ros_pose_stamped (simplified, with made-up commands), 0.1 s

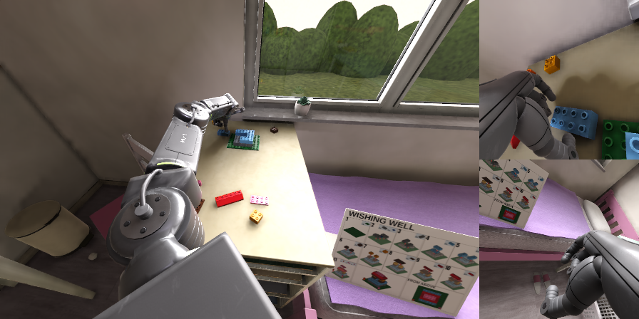R 420 -468 887, 0 0 -100, 99 14 0, 22, tips 14 15 90, 13 63 92, 5 37 62, -8 34 55, -18 33 50. L 467 749 848, -1 1 -100, -6 -100 -1, 33, tips 12 -8 92, 13 -71 93, 5 -37 62, -8 -34 55, -18 -33 50. Base. Head 55 41. Camera 101 69 1300, 43 62 -66, 82 -57 0
right_pose: {position: {x: 0.4202, y: -0.4684, z: 0.8870}, orientation: {x: -0.656, y: -0.755, z: 0.002, w: 0.000}}
right_gripper: {position: 0.0219}
right_thumb: {thumb_x: 0.0141, thumb_y: 0.0155, thumb_z: 0.0903}
right_index: {index_x: 0.0134, index_y: 0.0635, index_z: 0.0916}
right_middle: {middle_x: 0.0053, middle_y: 0.0365, middle_z: 0.0619}
right_ring: {ring_x: -0.0083, ring_y: 0.0337, ring_z: 0.0555}
right_little: {little_x: -0.0182, little_y: 0.0327, little_z: 0.0497}
left_pose: {position: {x: 0.4671, y: 0.7489, z: 0.8478}, orientation: {x: -0.999, y: 0.032, z: 0.005, w: 0.005}}
left_gripper: {position: 0.0335}
left_thumb: {thumb_x: 0.0125, thumb_y: -0.0076, thumb_z: 0.0921}
left_index: {index_x: 0.0129, index_y: -0.0708, index_z: 0.0927}
left_middle: {middle_x: 0.0054, middle_y: -0.0366, middle_z: 0.0622}
left_ring: {ring_x: -0.0085, ring_y: -0.0336, ring_z: 0.0552}
left_little: {little_x: -0.0181, little_y: -0.0329, little_z: 0.0499}
base: {forward: 0.0000, left: 0.0000, turn_left: 0.000}
head: {pan: 0.959, tilt: 0.720}

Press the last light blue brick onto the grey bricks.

right_pose: {position: {x: 0.4202, y: -0.4685, z: 0.8869}, orientation: {x: -0.656, y: -0.755, z: 0.002, w: 0.000}}
right_gripper: {position: 0.0222}
right_thumb: {thumb_x: 0.0140, thumb_y: 0.0154, thumb_z: 0.0903}
right_index: {index_x: 0.0131, index_y: 0.0635, index_z: 0.0915}
right_middle: {middle_x: 0.0054, middle_y: 0.0367, middle_z: 0.0614}
right_ring: {ring_x: -0.0084, ring_y: 0.0337, ring_z: 0.0550}
right_little: {little_x: -0.0180, little_y: 0.0327, little_z: 0.0494}
left_pose: {position: {x: 0.4674, y: 0.7499, z: 0.8404}, orientation: {x: -0.999, y: 0.032, z: -0.001, w: 0.006}}
left_gripper: {position: 0.0266}
left_thumb: {thumb_x: 0.0125, thumb_y: -0.0126, thumb_z: 0.0911}
left_index: {index_x: 0.0129, index_y: -0.0658, index_z: 0.0917}
left_middle: {middle_x: 0.0054, middle_y: -0.0369, middle_z: 0.0615}
left_ring: {ring_x: -0.0085, ring_y: -0.0336, ring_z: 0.0548}
left_little: {little_x: -0.0175, little_y: -0.0330, little_z: 0.0491}
